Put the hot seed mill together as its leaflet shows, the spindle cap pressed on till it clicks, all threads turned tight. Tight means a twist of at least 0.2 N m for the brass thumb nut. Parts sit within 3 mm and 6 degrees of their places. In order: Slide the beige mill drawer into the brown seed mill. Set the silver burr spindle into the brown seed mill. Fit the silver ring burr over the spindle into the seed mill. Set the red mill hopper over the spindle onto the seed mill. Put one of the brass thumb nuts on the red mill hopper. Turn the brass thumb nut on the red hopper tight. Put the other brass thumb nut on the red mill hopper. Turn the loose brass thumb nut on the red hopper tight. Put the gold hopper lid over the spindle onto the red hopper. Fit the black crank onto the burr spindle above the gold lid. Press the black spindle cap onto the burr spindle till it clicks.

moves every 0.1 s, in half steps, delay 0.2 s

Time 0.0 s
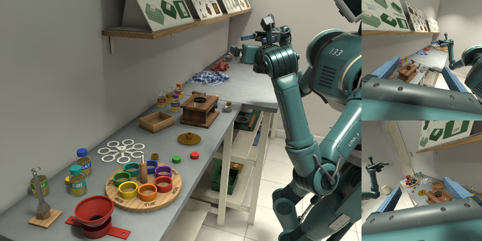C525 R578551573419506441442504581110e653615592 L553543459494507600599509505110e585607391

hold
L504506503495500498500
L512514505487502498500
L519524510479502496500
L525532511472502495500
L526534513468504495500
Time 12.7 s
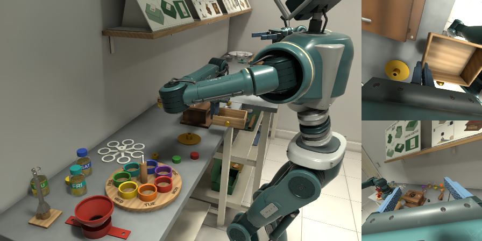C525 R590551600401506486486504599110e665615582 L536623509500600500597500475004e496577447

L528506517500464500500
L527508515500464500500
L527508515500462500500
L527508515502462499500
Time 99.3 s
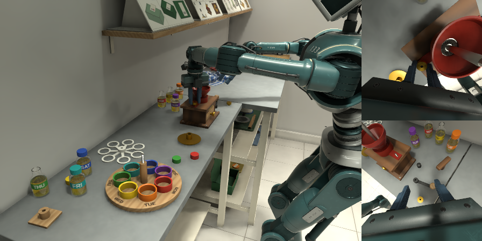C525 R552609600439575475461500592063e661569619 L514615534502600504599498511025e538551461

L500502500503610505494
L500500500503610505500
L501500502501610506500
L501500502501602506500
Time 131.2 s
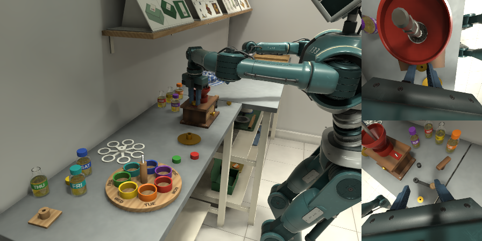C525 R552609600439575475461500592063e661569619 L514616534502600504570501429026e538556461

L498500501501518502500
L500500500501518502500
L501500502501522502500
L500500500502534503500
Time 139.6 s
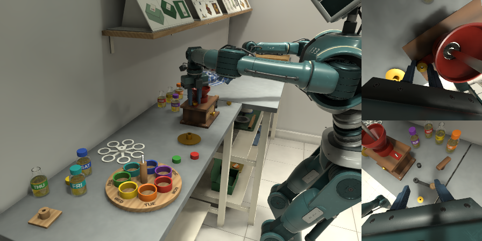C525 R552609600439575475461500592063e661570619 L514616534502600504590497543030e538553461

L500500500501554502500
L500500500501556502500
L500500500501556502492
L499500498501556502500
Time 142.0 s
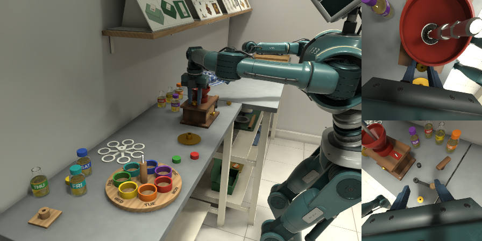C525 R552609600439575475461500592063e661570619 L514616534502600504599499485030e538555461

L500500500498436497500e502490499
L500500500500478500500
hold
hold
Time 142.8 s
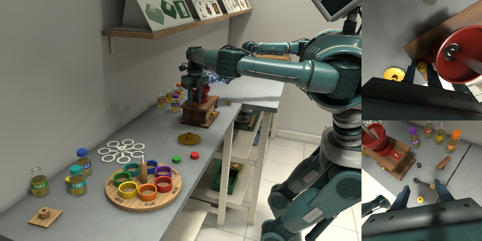C525 R552609600439575475461500592063e661569619 L514616534502600505590496544025e538553461

L500500500500502500500
L500500500500508500500
L500500500500514500500
L500500500502518499500
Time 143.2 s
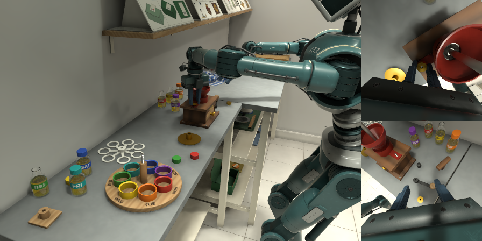C525 R552609600439575475461500592063e661569619 L514616534501600504591497541024e538553461

L500500500502518499500
L500500500500498500500
hold
hold
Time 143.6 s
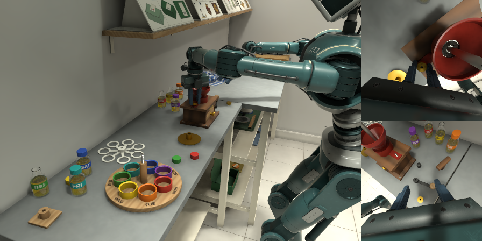C525 R552609600439575475461500592063e661569619 L514616534501600504594498535024e538553461

hold
hold
L500500500499498498510
L500500500499500498507
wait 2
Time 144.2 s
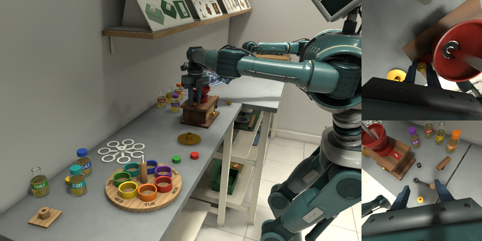C525 R552609600439575475461500592063e661569619 L514616534501600504593498536031e538553461

hold
hold
R505508497503498494500 L499482498503500501500
R511516496506496485500 L499462494504500503500
R517524493509492479500 L496448477510498506500
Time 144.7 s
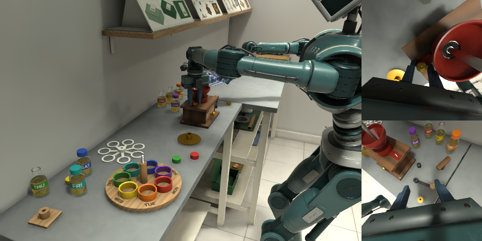C525 R553610600441577475461500592063e660569619 L514615534501600504593497536031e538553461

R519530494513490474500 L494444460516498507500
R520532491514490472500 L490436446521498509500
R520532491516490471500 L489428435526498510500
R518532492516490471500 L490424430527500512500
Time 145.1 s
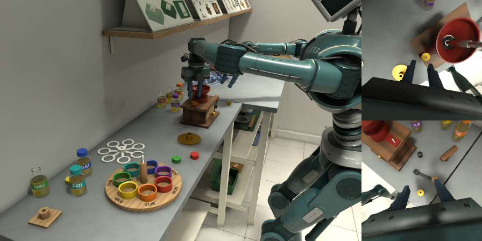C525 R557616598458588478454500589063e654571619 L513602526496599515593498537031e535547445

R517532493516490471483 L489426428527500512500
R515530494517490472500 L489428428526498510500
R513528495518492474500 L488428426525498511500
R512526498518492474500 L487428425525498511500
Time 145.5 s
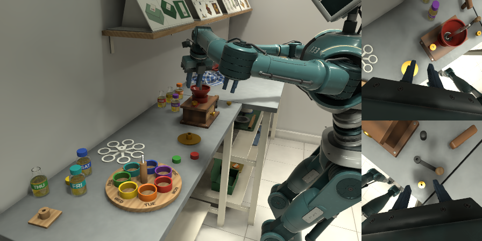C525 R560623596479597487448500585048e645573619 L511586510486592536593499538031e537543418

R509524500516490475500 L488430426525498511500
R507520501513492481500 L489432428525500511500
R505514502509496488500 L490436432524500510500
R503506501 L492450445518498508500e538504444
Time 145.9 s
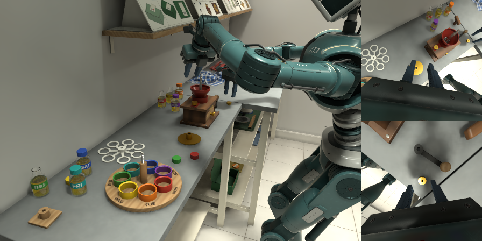C525 R563628596497600498442500582046e637574617 L508570494478582553592500539031e546545397

L494466464512498505500
L496484484505500502500
hold
hold
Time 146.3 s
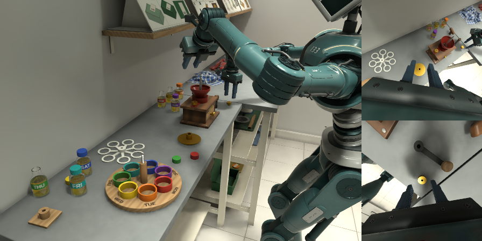C525 R563629596500600500442500581046e636575616 L507562485474575561592500539031e552546388

L500500500
R500502500
R500516500
R498528501502498499500
R497534499
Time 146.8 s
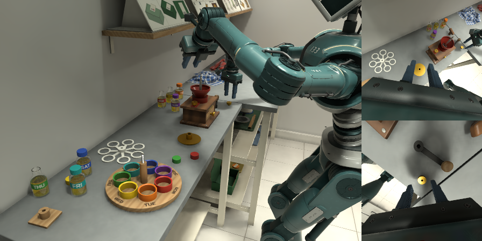C525 R563629596500600500442500581046e636575616 L507562485474575561592500539031e552546388

R497532499500500500500
R500528500
R500522500
R500514500
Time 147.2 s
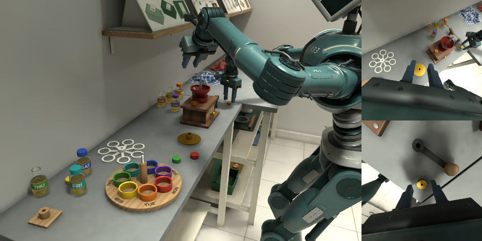C525 R563636596500600500441500581046e635578615 L507562485474575561592500539031e552546389

hold
hold
R500498500500500500460
R500500500500500500460
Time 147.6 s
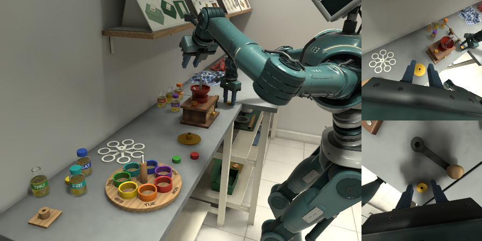C525 R563639596500600500441500581046e635578615 L507562485474575561592500539031e552546389

R500500500500500500460
hold
hold
hold
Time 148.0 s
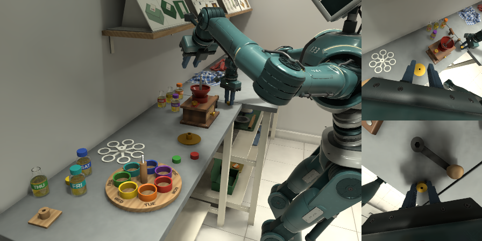C525 R563639596500600500441500581025e635578615 L507562485474575561592500539031e552546389

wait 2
R497486499500496500500
R494472497500492500500
R485462490500484500500
R475458480500476500500
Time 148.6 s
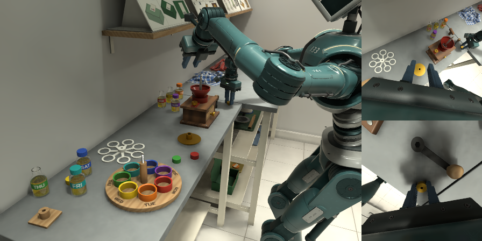C525 R562637596500600500440500580024e634577615 L507562486474575561592500539031e552546389

R463452475499470498500
R456448470499468498500
R453448465500466500500
R449450462501466502500
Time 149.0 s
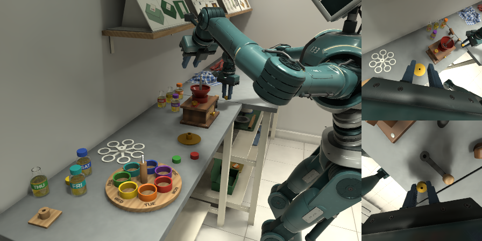C525 R556627592501600500426500567024e626574613 L507562486474575561592500539031e552546389

R447454459500466500500
R446458457500466500500
R442462454500466500500
R441466453500468500500
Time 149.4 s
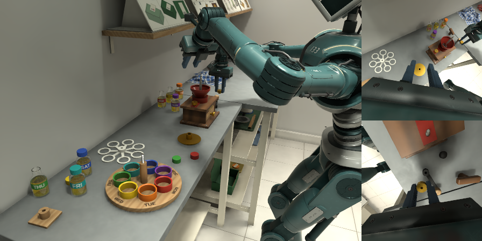C525 R544616583501600500411500545024e613571607 L507562486474575561592500539031e552546389

R443472452498470501500
R449478455498470501500
R465488467499476503500
R479500480501486502500
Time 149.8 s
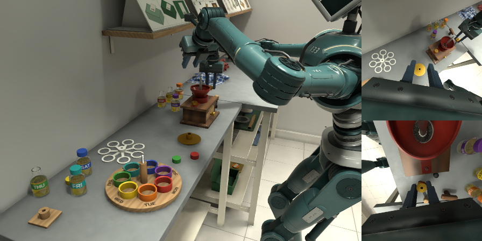C525 R532609573501600500402501522024e600566597 L506562485474575561592500539031e552546389

R491504492500494500500
hold
hold
hold
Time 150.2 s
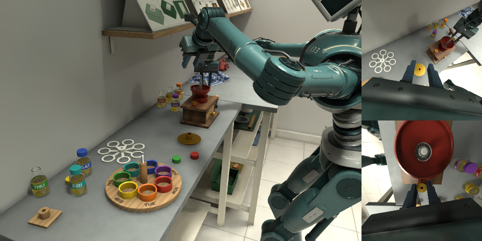C525 R528609569500600500401500513024e597566595 L507562486474575561592500539031e552546389

hold
R500500500500494500500
R500502500500486500500
R500504500500480500500
R499506498500474500500
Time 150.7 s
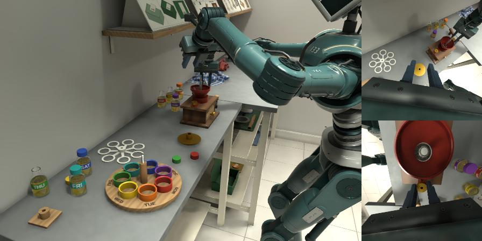C525 R528609569500600500400500509024e597566595 L507562485474575561592500539031e552546389

R499506498500470500500
R499506498500468500500
R499506498501468502500
R499508498501470502500
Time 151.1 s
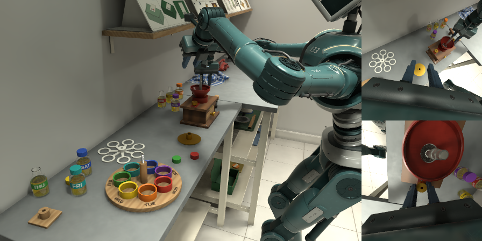C525 R528610569500600500401500489024e597566595 L507562485474575561592500539031e552546389

R500510500500470500500
R500510500500472500500
R500508500500476500500
R500508500500484500500
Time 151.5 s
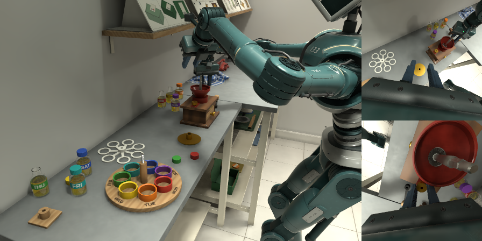C525 R528612568499600501406500466024e597567595 L507562485474575561592500539031e552546389

R500508500500492500500
R501510502
R500510500
R501512502
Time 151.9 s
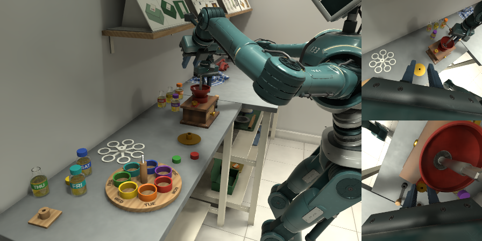C525 R527614568499600501410500456024e598568595 L507562485474575561592500539031e552546389

R501514502
R500500500
hold
hold
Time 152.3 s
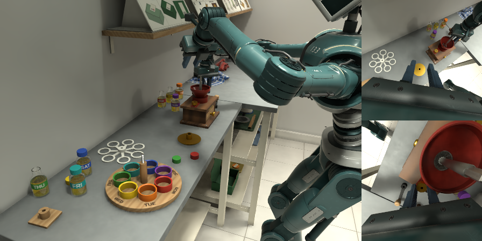C525 R528615568499600501410499456024e598568595 L507562485474575561592500539031e552546388

hold
hold
R500500500500546500500
R500500500500592500500
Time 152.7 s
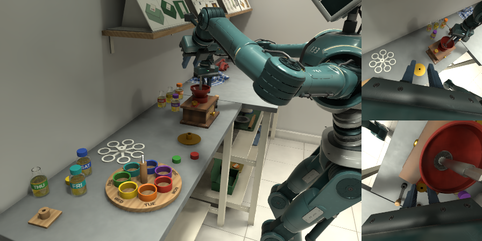C525 R528615568499600501410500456024e598568595 L507562485474575561592500539031e552546389

R500500500500608500500
R500500500501610502500
R500500500501610502500
R500500500501610502500
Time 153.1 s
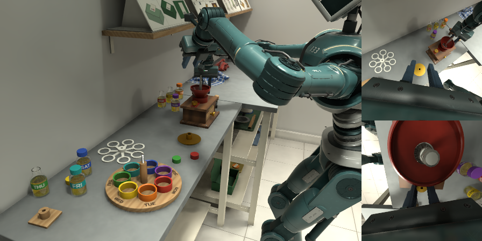C525 R527615568500600501405499530024e597569595 L506562485474575561592500539031e552546389

R500500500501608502500
R500500500499602503500
R500500500495564503500
R500500500490516503510
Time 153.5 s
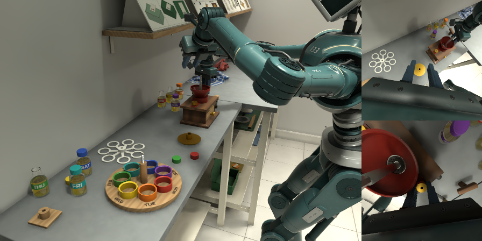C525 R527615568499600500456500590024e597570594 L506562486474575561592500539031e552546389

R500500500492458502506
R501502502497412502500
R498500501500394504500
R498500501500390504500
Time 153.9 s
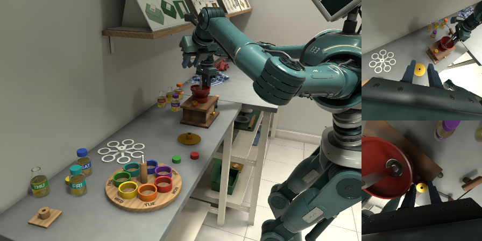C525 R527615568498600496436502577030e599570595 L507562486474575561592500539031e552546389

R500500500500390504500
R500500500500390504500
R500500500500390504500
R500500500500398504500
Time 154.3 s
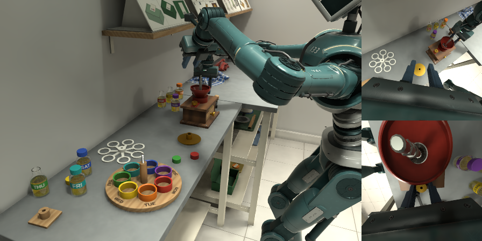C525 R527615568499600495400499504030e599569596 L507562486474575561592500539031e552546389

R500500500500438504500
R500500500501486502470
R500500500501542497500
R500500500500588496500
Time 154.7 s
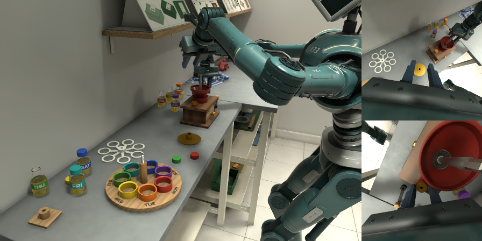C525 R527615569498600495409496458030e599568596 L507562486474575561592500539031e552546389

R499500498497606495500
R499500498497610495500e501512497
R499500498499610494500
R499500498499610494500
